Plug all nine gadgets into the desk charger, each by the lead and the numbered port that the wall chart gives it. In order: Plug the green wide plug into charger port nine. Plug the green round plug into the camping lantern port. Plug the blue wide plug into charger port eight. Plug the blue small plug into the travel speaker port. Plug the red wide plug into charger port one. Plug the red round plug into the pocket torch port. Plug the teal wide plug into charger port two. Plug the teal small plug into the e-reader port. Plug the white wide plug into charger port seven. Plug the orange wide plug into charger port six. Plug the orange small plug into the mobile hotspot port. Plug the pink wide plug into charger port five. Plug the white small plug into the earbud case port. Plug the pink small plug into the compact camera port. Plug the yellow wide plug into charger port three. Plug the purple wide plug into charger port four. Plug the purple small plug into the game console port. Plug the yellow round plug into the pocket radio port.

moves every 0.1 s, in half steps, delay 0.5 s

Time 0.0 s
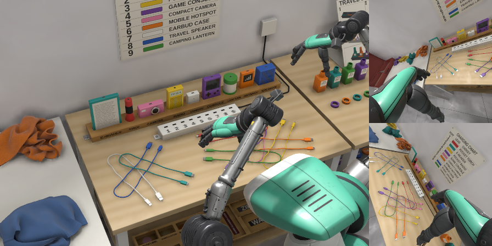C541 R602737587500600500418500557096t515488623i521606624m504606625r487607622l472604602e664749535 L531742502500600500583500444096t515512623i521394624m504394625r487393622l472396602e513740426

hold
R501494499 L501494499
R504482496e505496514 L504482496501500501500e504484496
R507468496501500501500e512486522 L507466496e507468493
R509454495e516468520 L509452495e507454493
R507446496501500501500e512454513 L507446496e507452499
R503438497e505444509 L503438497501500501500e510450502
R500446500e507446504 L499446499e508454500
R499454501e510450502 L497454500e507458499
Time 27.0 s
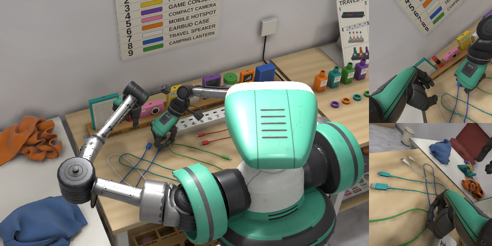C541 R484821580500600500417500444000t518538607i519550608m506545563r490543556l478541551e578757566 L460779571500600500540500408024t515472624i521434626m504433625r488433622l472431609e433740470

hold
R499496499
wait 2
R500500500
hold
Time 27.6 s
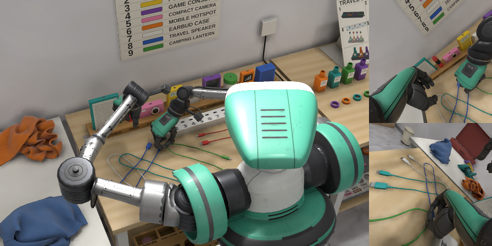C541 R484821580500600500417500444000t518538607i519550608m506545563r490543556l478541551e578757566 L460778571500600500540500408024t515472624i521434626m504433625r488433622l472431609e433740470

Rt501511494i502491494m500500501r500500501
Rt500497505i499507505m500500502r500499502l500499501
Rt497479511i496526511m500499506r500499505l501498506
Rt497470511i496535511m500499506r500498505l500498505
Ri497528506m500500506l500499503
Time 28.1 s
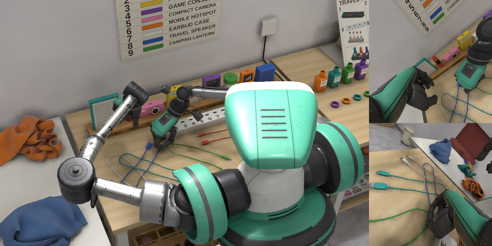C541 R484821580500600500417500444000t518538607i519550608m506545563r490543556l478541551e578757565 L460778571500600500540500408024t515472624i521434626m504433625r488433622l472431609e433740470

Rt499487501i499513501m500500506r500500502l500500502
Rt500495500r500500502
Rm500499503l501500502
Rr500500502
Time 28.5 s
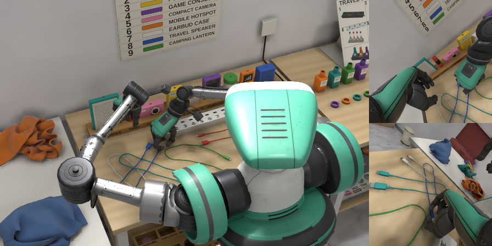C541 R484821580500600500417500444014t516526616i517567617m506544567r490542560l479540555e577757565 L460778571500600500540500408024t515472624i521434626m504433625r488433622l472431609e433740470

Rr500500502l500500502
R500498500
R500496500r500499501l500500501
R500492500r500499501
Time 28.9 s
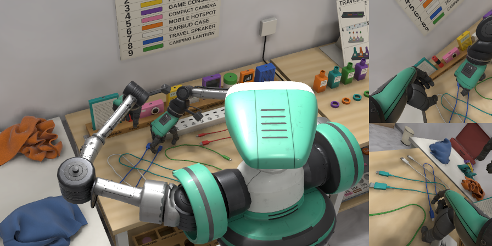C541 R484821580500600500417500444043t514507619i515587620m506544574r490541563l478539558e577757565 L460778571500600500540500408024t515472624i521434626m504433625r488433622l472431609e433740470

R501490499
R501486499
R500484500
R500482500
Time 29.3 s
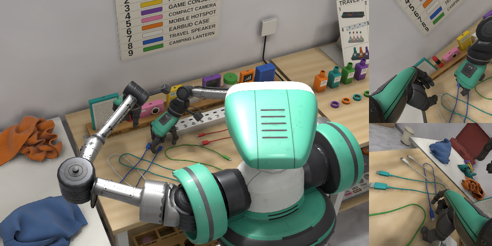C541 R484821580500600500417500444044t515507619i515587620m506543575r490541565l478539560e577757565 L460778571500600500540500408024t515472624i521434626m504433625r488433622l472431609e433740470

R500482500
R500482500
R500480500
R501474499
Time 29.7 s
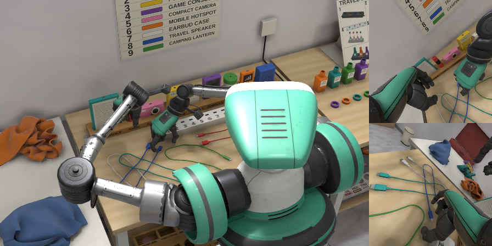C541 R484819580500600501417500444044t515507619i515587620m506543575r490540566l478539560e578756566 L460778571500600500540500408024t515472624i521434626m504433625r488433622l472431609e433740470

R501460499
R501442499e504468504
R500420500e503456503
R500408500e501452501
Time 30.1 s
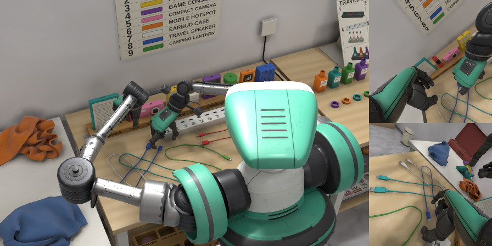C541 R484815580500600500417500444044t515507619i515587620m506543575r490540566l478539560e578755566 L460778571500600500540500408024t515472624i521434626m504433625r488433622l472431609e433740470

R500406497e500456500
R501422499e499464499
R500444500
R500466500
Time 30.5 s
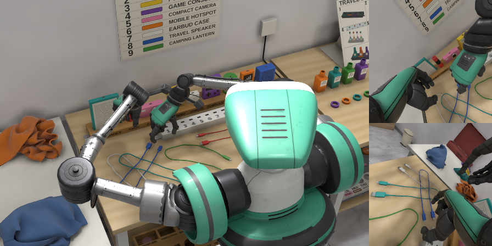C541 R484806580500600501417500444044t515507619i515587620m506543575r490540566l478539560e579751567 L460778571500600500540500408024t515472624i521434626m504433625r488433622l472431609e433740470

hold
hold
hold
hold
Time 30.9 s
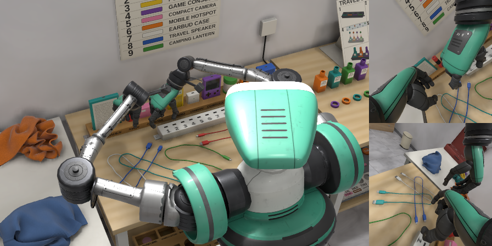C541 R484789580500600501417500444044t515507619i515587620m506543575r490540566l478539560e580742567 L460778571500600500540500408024t515472624i521434626m504433625r488433622l472431609e433740470

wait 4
B500498500
R501500499 B499491500
B498480500
B497468501
B496458501
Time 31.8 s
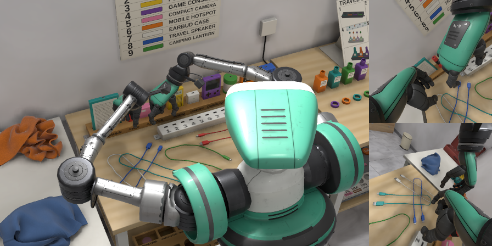C541 R484786580500600500417500444044t515507619i515587620m506543575r490540566l478539560e579740567 L460778571500600500540500408024t515472624i521434626m504433625r488433622l472431609e433740470

B495449500
B494443500
B494438501
B494435501
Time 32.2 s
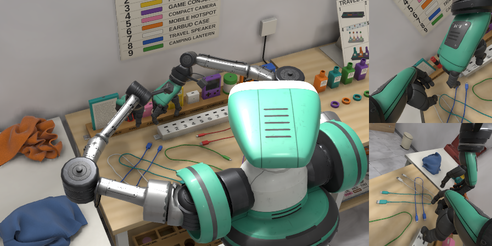C541 R488786581501600501417501444044t515507619i515587620m506543575r490540566l478539560e583740568 L464779572500600500540500408024t515472624i521434626m504433625r488433622l472431609e436740471

B494434500
B493435500
B494438501
B495444501
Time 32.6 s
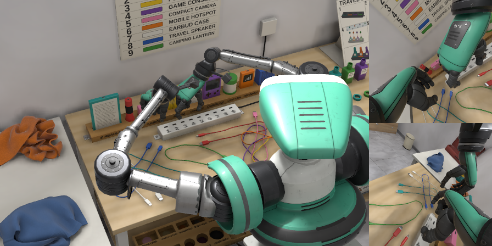C541 R509786588500600500417500444044t515507619i515587620m506543575r490540566l478539560e602740574 L485779579500600500540500408024t515472624i521434626m504433625r488433622l472431609e455740477

B495451500
B496460500
B497470500
B498481500
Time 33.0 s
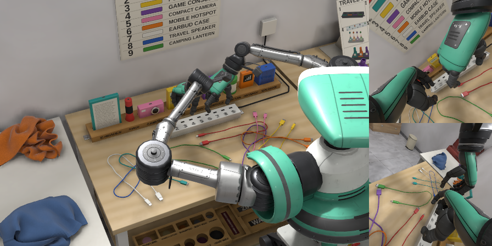C541 R534786596500600500417500444044t515507619i515587620m506543575r490540566l478539560e627740582 L510778587500600500540500408024t515472624i521434626m504433625r488433622l472431609e480740485

hold
hold
hold
R497500500
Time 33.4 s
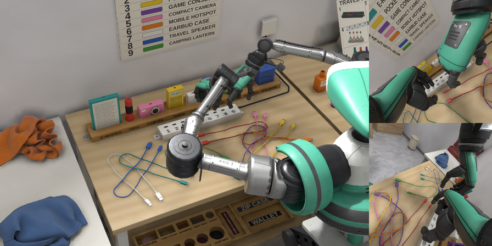C541 R552786602500600500418500443044t515507619i515587620m506543575r490540566l478539560e646740588 L528778593499600500540500409024t515472624i521434626m504433625r488433622l472431609e500740491

hold
hold
hold
hold
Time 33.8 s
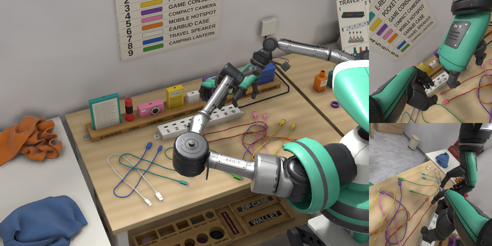C541 R555786603500600500417500444044t515507619i515587620m506543575r490540566l478539560e651740590 L531778594500600500540500408024t515472624i521434626m504433625r488433622l472431609e504740493

R500510492t500502497i500496495 L492498500
R503524483500498500500t501509488i501491488 L486498499
R507544469500494500500t502512488i502489489 L472496499
R506560459500490500500t502510492i502490494 L460494499
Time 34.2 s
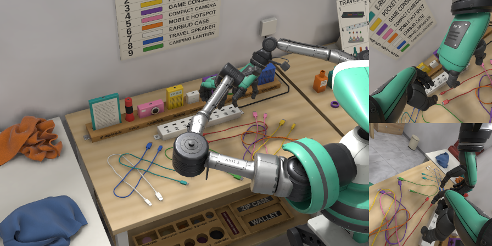C541 R555786603500600500417500443044t515507619i515587620m506543575r490540566l478539560e651740590 L531778594500600500540500408024t515472624i521434626m504433625r488433622l472431609e504740493

R506576454500480500500t501509497i501491498 L446492498
R504580455500472500500t501511499i501489500e489538497 L441492498
R501574463500466500500i501495500e478536491 L443492498
R501560475500464500500i501495500e468532486 L451492497
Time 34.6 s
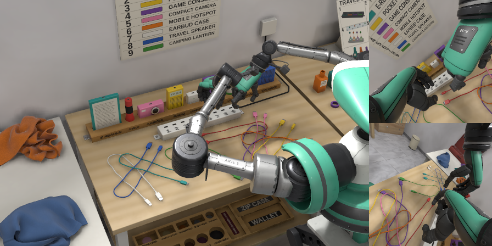C541 R555789601500600500418500443033t515514612i516579611m506543575r490540566l478539560e652741590 L529778594500600500540500408024t515472624i521434626m504433625r488433622l472431609e504740492

R499544482499470499500i500499500 L465496497
R499526490499480499500t499496500i500496499m500500499l500500499 L477496499
R500512494500490500500t500497500i500498500m499500500l501500500 L489498500
Rt500501500i500499500
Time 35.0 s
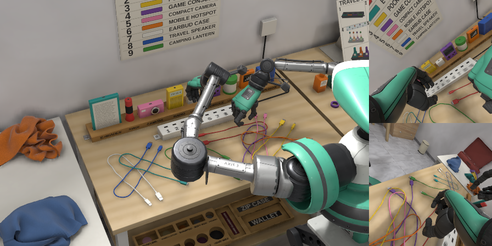C541 R556805591500600501428500431013t517527607i517566608m507543575r490540566l478539560e652748591 L518777593500600500540500408024t515472624i521434626m504433625r488433622l472431609e504741489

Rt501504499i501497499m500500499r500500499l500500499
Rt500501500i499500500m500501500r499500500l499500500
Rt500501500i500499500l500500501
Rt500501500i500501500m500500501r500500501l500500501
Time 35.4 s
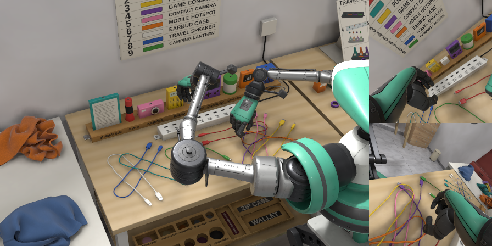C541 R556813588500600500442500419011t517528606i518563608m506543574r490540566l478539559e647754588 L511776593500600500540500408024t515472624i521434626m504433625r488433622l472431609e503741487

R501500501i500501500
R503498503t500501500
hold
hold
hold
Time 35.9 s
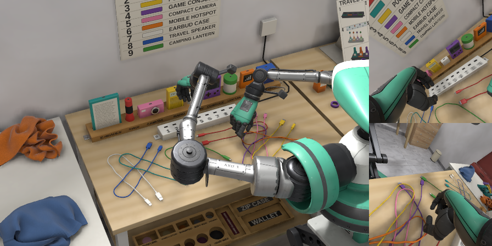C541 R556813588500600500442500418008t517530606i518562608m506544574r490540566l478539560e646754588 L511776593500600500540500408024t515472624i521434626m504433625r488433622l472431609e503741487

R500508500
R499516501
R500528503
R498534504
R500540506
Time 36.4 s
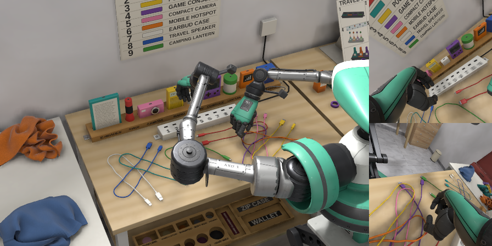C541 R557813589500600500442500418007t517531606i518563608m506543574r490540566l478539560e647754588 L511776593500600500540500408024t515472624i521434626m504433625r488433622l472431609e503741487

R500540503
R501534501
R500526500
R500516500
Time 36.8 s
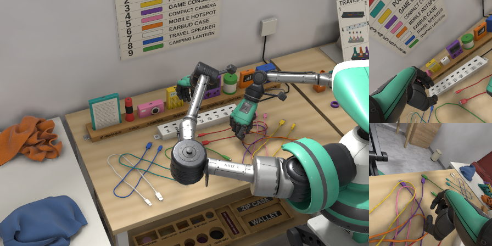C541 R556817589500600500442500418007t517531606i518563608m506543574r490540566l478539560e646756587 L511776593500600500540500408024t515472624i521434626m504433625r488433622l472431609e503741487

R500510500
R500504500
hold
hold
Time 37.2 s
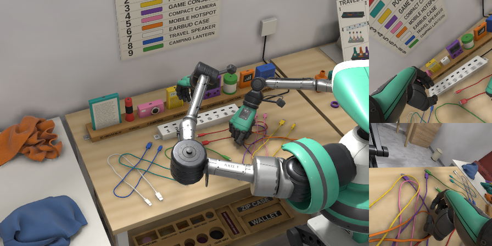C541 R556824590500600500442500418007t517531606i518563608m506543574r490540566l478539560e645760586 L511776593500600500540500408024t515472624i521434626m504433625r488433622l472431609e503741487

hold
R500502500t500505500i500495500
R500504500
Ri500495500
